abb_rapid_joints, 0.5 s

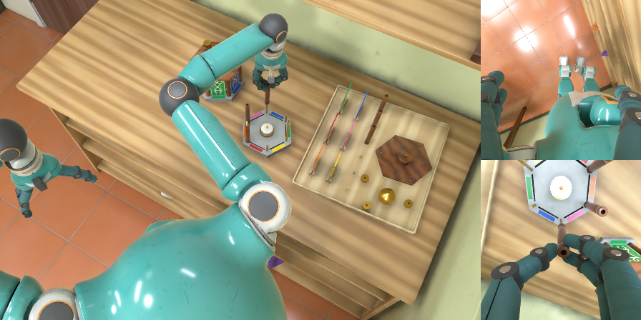R joints 120 11 105 97 83 92 34, 454 -468 175, 2 2 -100, 44 90 2, 3, tips 0 -11 145, 12 11 147, -12 9 147. L joints 131 72 -58 121 -47 106 -1, 300 146 377, 0 0 -100, 0 -100 0, 126, tips 0 75 145, 12 -74 147, -12 -74 147. Torso joints 437. Base. Camera -225 -51 1257, 41 -19 -89, -47 -88 -3
T_ROB_R: MoveAbsJ [120.0,10.8,105.1,96.9,82.9,92.2,33.6], vmax, fine, tool0;
T_ROB_R: g_MoveTo 3.4;
T_ROB_R: Set_thumb [0.0,-10.8,145.1];
T_ROB_R: Set_index [11.5,10.6,146.6];
T_ROB_R: Set_middle [-11.5,8.7,146.6];
T_ROB_L: MoveAbsJ [130.5,71.6,-58.1,120.7,-46.8,106.0,-1.2], vmax, fine, tool0;
T_ROB_L: g_MoveTo 126.1;
T_ROB_L: Set_thumb [0.0,75.1,145.4];
T_ROB_L: Set_index [11.5,-74.1,146.5];
T_ROB_L: Set_middle [-11.5,-74.1,146.5];
Set_torso [436.9];
Set_base [0.0,0.0,0.0];

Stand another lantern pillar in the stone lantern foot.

T_ROB_R: MoveAbsJ [115.0,9.1,109.3,98.3,88.8,87.9,32.6], vmax, fine, tool0;
T_ROB_R: g_MoveTo 0.0;
T_ROB_R: Set_thumb [0.0,-5.1,142.7];
T_ROB_R: Set_index [11.5,6.6,145.4];
T_ROB_R: Set_middle [-11.5,4.2,144.9];
Set_base [-0.1,0.0,0.0];
